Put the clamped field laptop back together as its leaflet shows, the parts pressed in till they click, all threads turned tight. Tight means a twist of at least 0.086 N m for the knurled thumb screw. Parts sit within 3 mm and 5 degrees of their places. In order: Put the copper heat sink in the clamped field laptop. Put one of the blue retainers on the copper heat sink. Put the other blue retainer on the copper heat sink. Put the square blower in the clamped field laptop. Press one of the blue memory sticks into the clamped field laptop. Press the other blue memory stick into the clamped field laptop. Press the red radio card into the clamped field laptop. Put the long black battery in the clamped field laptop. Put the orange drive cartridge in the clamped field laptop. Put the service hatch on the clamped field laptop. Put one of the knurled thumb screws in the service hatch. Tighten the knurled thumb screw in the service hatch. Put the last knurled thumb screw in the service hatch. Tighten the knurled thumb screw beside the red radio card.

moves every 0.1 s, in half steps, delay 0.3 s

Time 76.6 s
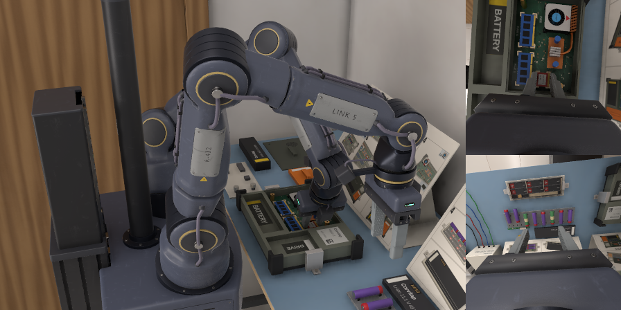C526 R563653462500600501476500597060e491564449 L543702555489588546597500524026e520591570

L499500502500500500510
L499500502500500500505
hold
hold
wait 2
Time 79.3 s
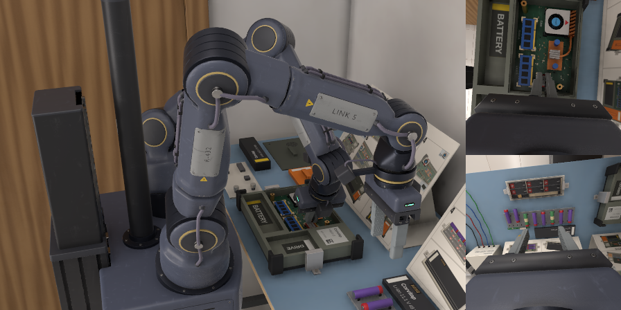C526 R563653462500600501476500597060e491564449 L543700556489588546597500524005e519590570

L499510504
L499510504
hold
hold
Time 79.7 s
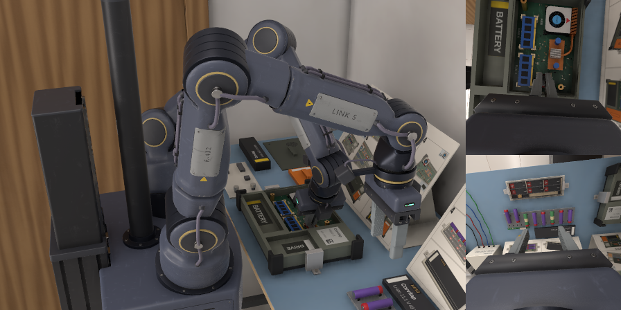C526 R563653462500600501476499597060e491564449 L543701556489588546597500524005e519590570

hold
hold
L499480504
L497452510498500499540
L488434532496500499540
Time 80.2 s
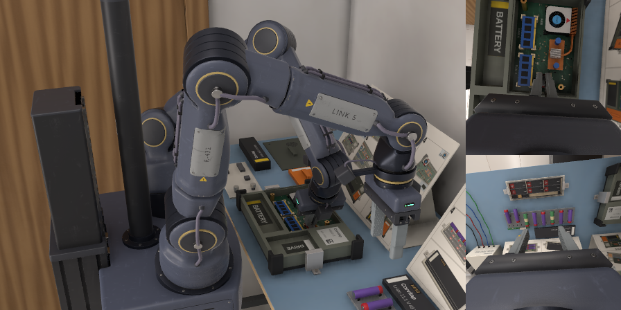C526 R563653462500600501476499597060e491564449 L543701556489588546597500524005e519590570

L479434561494500498540
L472452592490500497540
L466474610487500497540
L463486621487500497540
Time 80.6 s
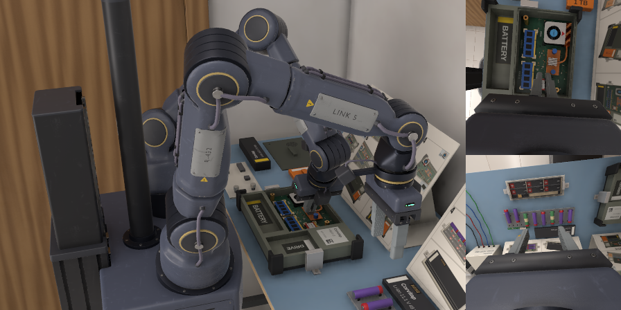C526 R563653462500600501476499597060e491564449 L540689565490590543597500523012e511582579

L463490621487498497536
L464494616484500497500
L464496619483500496500
L464498616483500496500
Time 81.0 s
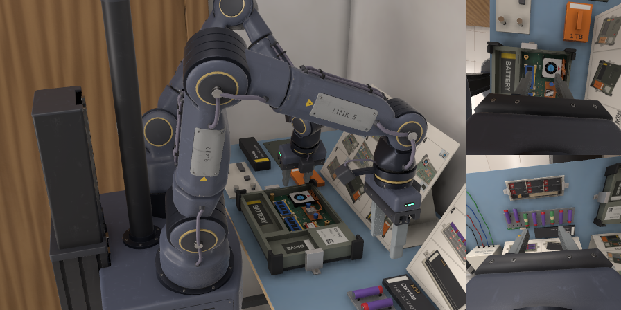C526 R563653462500600501476499597060e491564449 L534686587492593535597500524061e496574597

L464500619483500496500
L463500621483500496500
L463502621484500494500
L464504616485500495500
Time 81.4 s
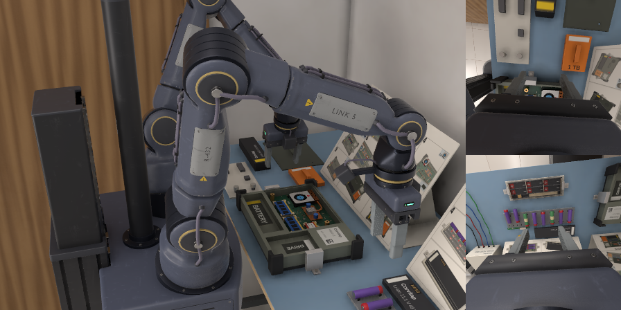C526 R562653462500600501476499597060e491564449 L527686612494597522597500524070e479571610

L465504618485500495500
L466508616487500497500
L466512613487500497500
L469518600490502497500
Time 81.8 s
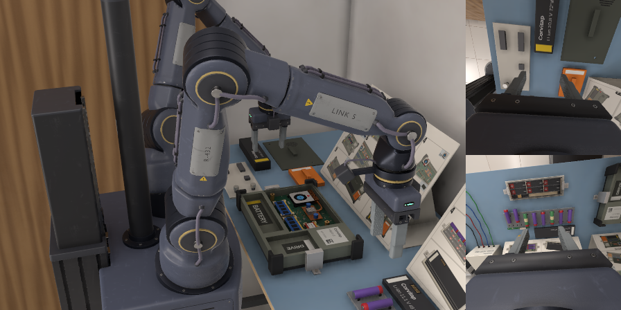C526 R563653462500600501476500597060e491564449 L519687641498600508597500524070e469572617

L474522583494502498500
L479528558497500497500
L487530534498500499500
L494520516
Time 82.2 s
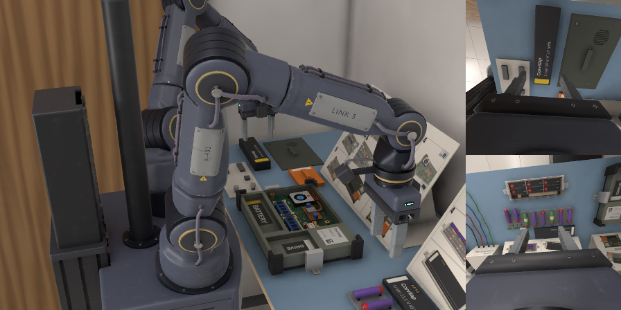C526 R562653462500600500476500597060e491564449 L514691660500600501597500524070e468578626

L497504503500500500500
L498498499
hold
hold
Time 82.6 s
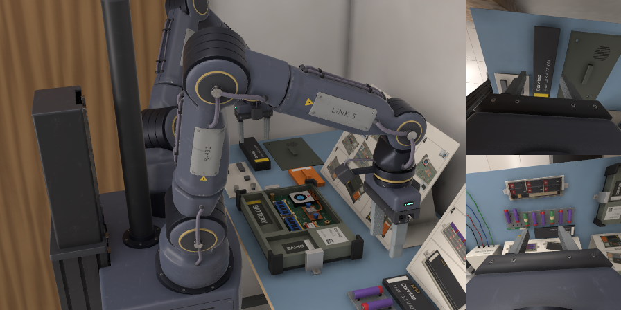C526 R563653462500600500476500597060e491564449 L512695665500600500597500524070e469581630

hold
hold
L498498496
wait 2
L498498499
hold
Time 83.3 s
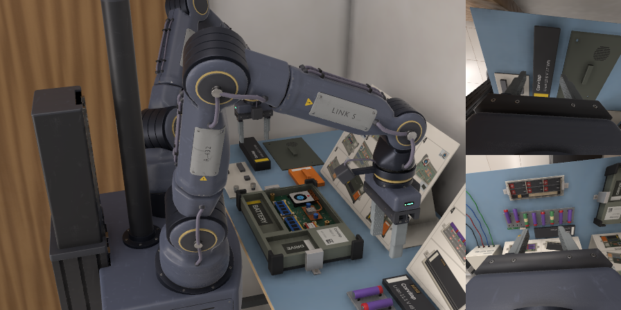C526 R562653462500600500476500597060e491564449 L512695665500600500597500524070e469581630

L498506499
L498522499
L498532499
L500532500
L498528499
L497522500
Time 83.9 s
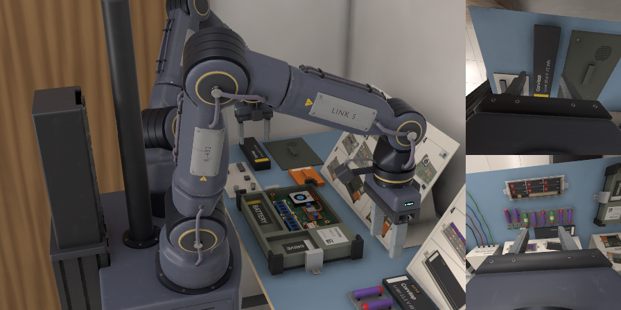C526 R562653462500600500476500597060e491564449 L512698665500600500597500524070e470583632

L498516499
L498508499
hold
hold
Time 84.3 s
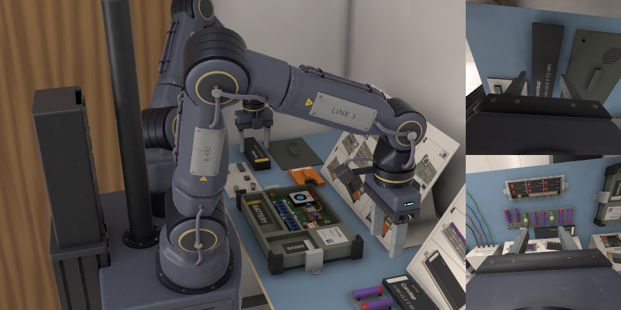C526 R563653462500600500476500597060e491564449 L512704665500600500597500524070e472586634

L498498499500500500460
L500498500500500500460
L500498500500500500460
L498500499
L498500499500500500460
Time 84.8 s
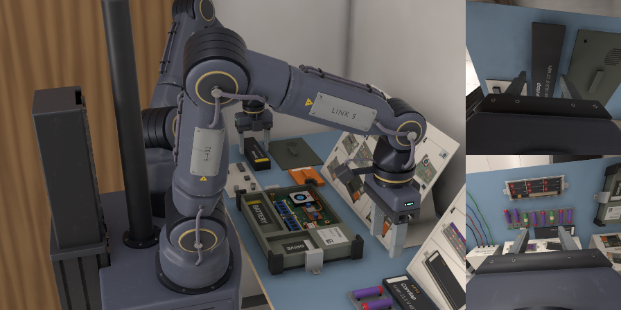C526 R562653462500600500476500597060e491564449 L512705665500600500597500524070e472586634

L498500499500500500490
L498500499500500500490
L498500499500500500490
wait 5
L498470499
L498436496500498500500
L501408490501486498500
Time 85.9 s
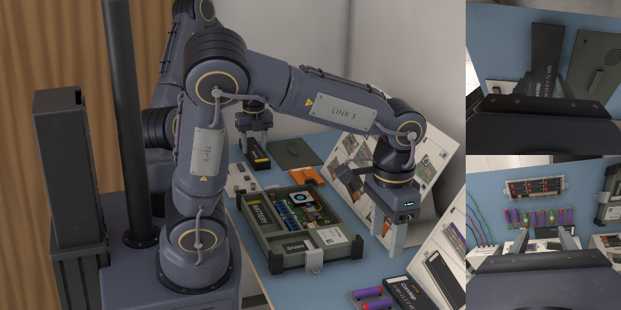C526 R562653462500600500476500597060e491564449 L512705665500600500597500524052e472586634

L500400476501470498500
L500420439500448500500
L501452406500428500500
L502474396500420500500
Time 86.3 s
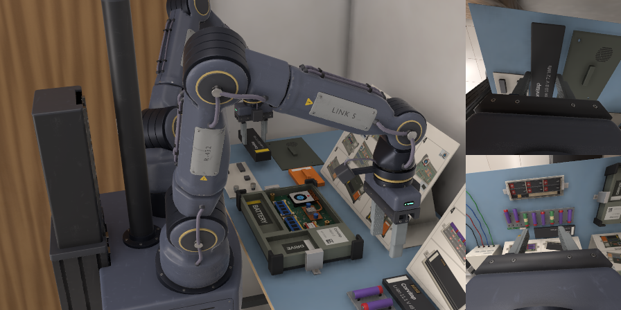C526 R562652462500600500476500597060e491564449 L512689662500600500594500535052e467577626

L501482401498418499500
L500488408498418499500
L499492415499418502500
L501494416499418502500
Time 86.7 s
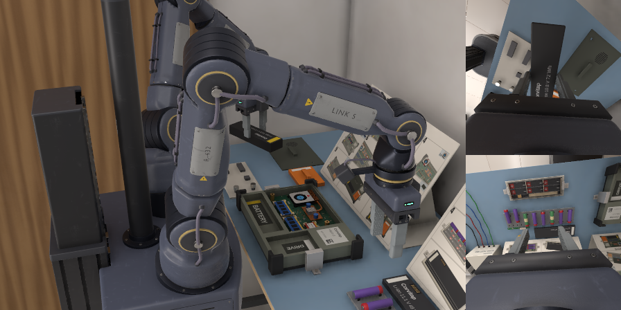C526 R563653462500600500476500597060e491564449 L513682645500600501566499575052e462569614

L501494416500416500500
L499496418498416499500
L500496421498416499500
L500498421500416500500
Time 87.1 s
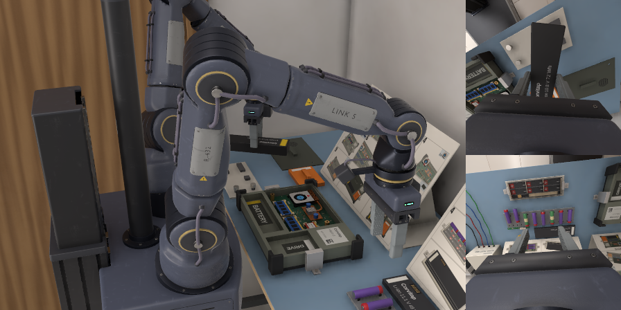C526 R563653462500600500476500597060e491564449 L513681626499600500511500599052e460566609

L501498419500418500500
L499498418498418499500
L499498418498418499500
L500500413498416499500
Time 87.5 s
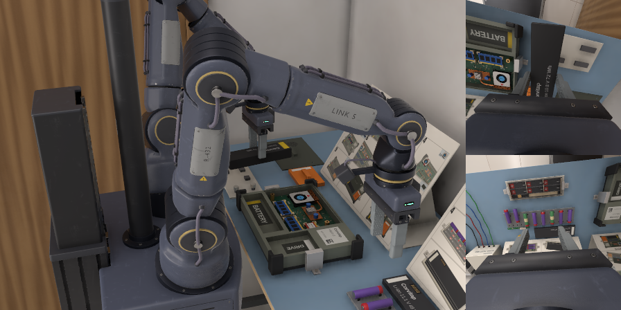C526 R563653462500600500476500597060e491564449 L513681609499600501451499587052e460565606

L500504411500418500500
L501508401499416502500
L501512398498418499500e552502476
L500520405498428499500e559504469
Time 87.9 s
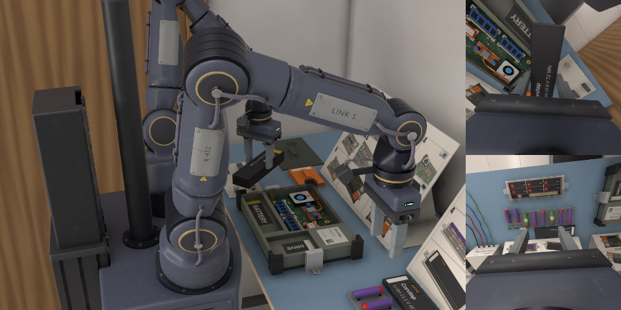C526 R562653462500600500476500597060e491564449 L513681591500600500410500543052e463564603

L499530418498442499500
L497538448498462499500
L498538477500480500500
L498524496
